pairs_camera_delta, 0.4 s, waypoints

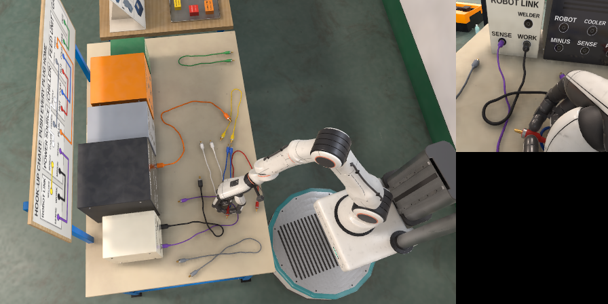R -1 263 1685, -7 77 64, -99 -11 2, 0, tips 24 52 154, 26 81 157, 9 64 90, -15 60 80, -31 60 72. Base. Camera 1683, 3 -38 -93

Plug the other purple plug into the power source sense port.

position x=-1 y=-46 z=+22 rotation rx=-0.7 ry=+4.7 rz=+11.4 thumb thumb_x=+1 thumb_y=+7 thumb_z=-3 index index_x=+1 index_y=-7 index_z=-3 middle middle_x=+0 middle_y=+0 middle_z=-1 ring ring_x=+0 ring_y=+1 ring_z=-1 little little_x=+1 little_y=+0 little_z=+0 | base forward=+0 left=+0 turn_left=+0.0
